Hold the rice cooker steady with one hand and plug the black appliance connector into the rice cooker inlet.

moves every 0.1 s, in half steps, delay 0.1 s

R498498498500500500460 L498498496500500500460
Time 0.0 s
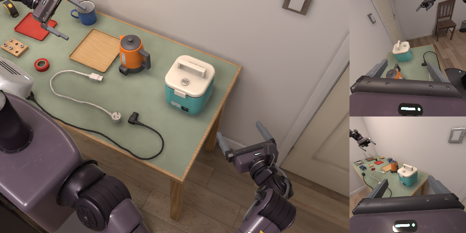C558 R546720380470524592595500531110e510722267 L416717478586542471456531416110e311684429

R488506504500502500460 L504508488502498500460
R470518515498506500460 L517526476506496502460
R451530525496510500460 L533538467512496504500
R439538532496512500460 L545550461514494504500
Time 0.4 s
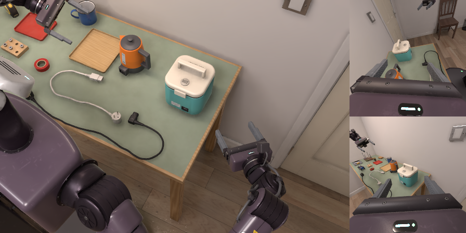C558 R540724383474526593596501527076e506727267 L421722474586544474457534416100e310685428

R433544536494514500500 L555554459516492504460
R429548540494516500500 L565552462518490506460
R427550540494516500500 L573548468518490506469
R427550540494516500500 L579544472518490506500
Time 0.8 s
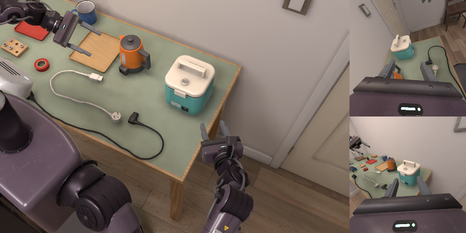C558 R524734393485530594599502516050e498736266 L435734466585551486461543418059e313696431

R427552540494516500500 L583538478518490506500
R427552538494516500500 L587534482518492506500
R429552536494516500500 L590528484518492506500
R429552536494516500500 L590524488518490506500
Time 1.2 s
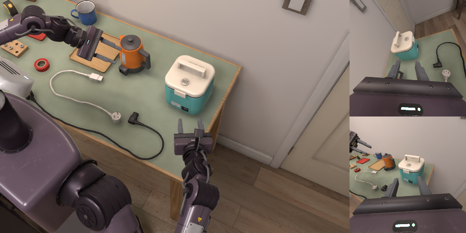C558 R509746402496535594600502503050e491741267 L455742462583555498464552422040e328718440

R429554538494516502500 L592522492518490506500
R429556538494516500500 L592520496518492506500
R429556536494514500500 L592518500518490506500
R429556536494514500500 L592514502518490504500
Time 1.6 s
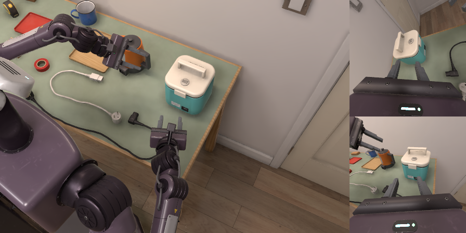C558 R491760412509540591599503489050e481751273 L479747462580559513466561429040e350728446

R431556536494514500500 L590512502516490504500
R433552534494514500500e447534539 L584510504514490506500
R437548532494514500500e525520545 L576508506514492504500
R447546527494512500500e592510558 L562504508512494502500
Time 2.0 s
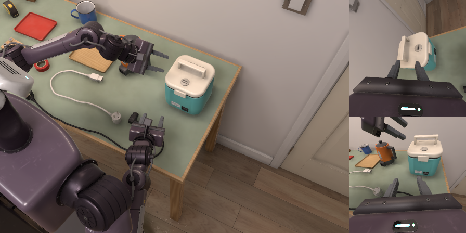C558 R478770419517544588598502480050e473759281 L495749462577560523467567433040e370731448

R453548521496512500500e608506577 L550504507510494504500
R451550521496512500500e587506600 L540504505508494502500
R443554524494514500500e555512620 L530502503506496500500e530488503
R441556528494514500500e517516620 L518500502504498500500e520484505
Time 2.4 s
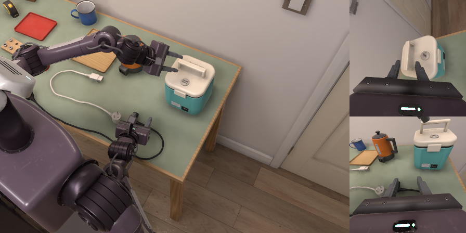C558 R468782425525547585596501471050e491761302 L505750463574560529468570437040e379730448

R443552526494512500500e487516598
R453542519494510502500e472514569
R470528511496508502500e473510543 L498498496
R484516506498504500500e481506524
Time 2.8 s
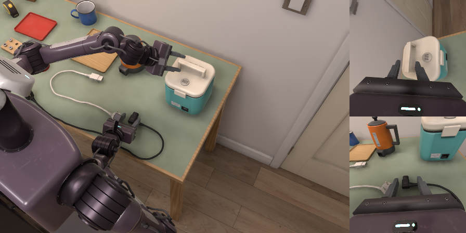C558 R458792430532550580593500463050e487764318 L506750464574560530468571437040e380728448

R492506500e494502510
R498500498
hold
hold
L498498498
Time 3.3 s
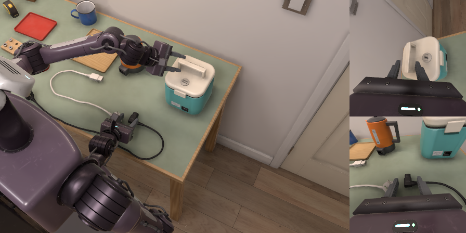C558 R458792430532550580593500463050e486764319 L506750464574560530468571437040e380729448

hold
L498496496
hold
R498498496
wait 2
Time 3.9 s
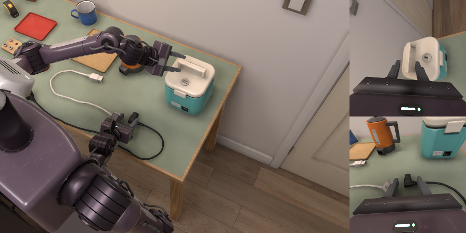C558 R457792430532550580593500463050e486764319 L506750463574560530468571437040e380728448

R502506506500502500494e506498510 L506506504500500500493e506488504
R506512514e511494520 L514516510e510478510
R506514518e515492522 L518520514e512476510
R506516518e512494518 L518522516e514478508
